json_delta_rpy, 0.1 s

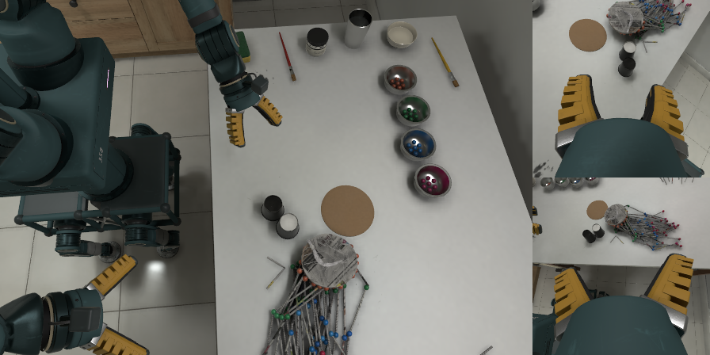R 350 -478 335, 72 12 -68, 16 -99 0, 87. L 545 -130 198, 33 -64 -69, -86 -51 6, 68. Camera 527 -518 896, 4 37 -93, 100 -9 1

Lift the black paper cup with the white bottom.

{"left": {"position": {"x": 5.4, "y": -18.8, "z": -12.1}, "rotation": {"roll": 1.7, "pitch": 0.2, "yaw": -1.2}, "grip": 0.73}}
